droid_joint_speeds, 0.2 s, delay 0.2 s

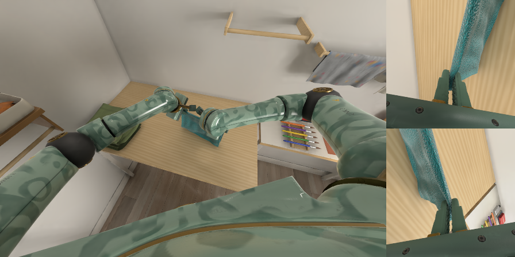R joints 69 40 -96 121 82 -130 85, 419 -227 980, 42 -41 -81, 57 -58 59, 6. L joints 65 5 -78 70 65 -65 -51, 559 -90 976, 42 -40 -82, -57 59 -58, 8. Torso joints 432. Base. Head -14 54. Camera 108 -18 1459, 56 -14 -81, -25 -97 0

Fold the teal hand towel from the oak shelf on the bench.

[-0.12, -0.14, -0.09, -0.05, -0.06, -0.06, 0.21, 0.94, -0.12, 0.13, -0.04, 0.15, -0.12, 0.07, 0.02, 0.95, 0.000, 0.000, 0.000, 0.00, 0.00, 0.00]
